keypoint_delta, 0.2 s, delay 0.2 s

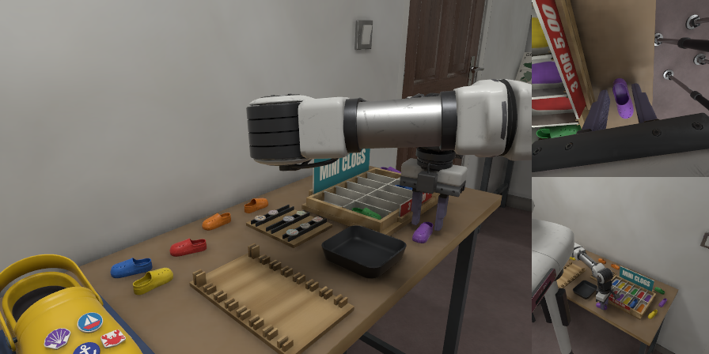R 319 358 710, 0 100 0, 78 0 -63, 34. Base. Camera 385, -1 33 94, 100 3 0

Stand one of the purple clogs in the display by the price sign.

R500501500526500479474500521 B500500500
